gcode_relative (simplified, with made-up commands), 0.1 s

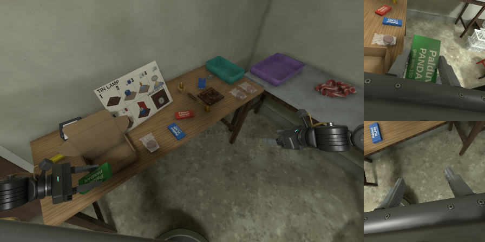R 548 -335 250, 53 37 -76, 57 -82 0, 79. L 307 325 257, 49 -75 -46, -84 -55 0, 55. Base. Head 6 50. Camera 124 6 810, 64 7 -77, 10 -99 0

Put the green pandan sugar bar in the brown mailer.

T2 G91 G1 X0.0 Y0.0 Z0.0 A0.0 B0.0 C0.0 S50.7
M100 (base) 13.2 0.2 2.4
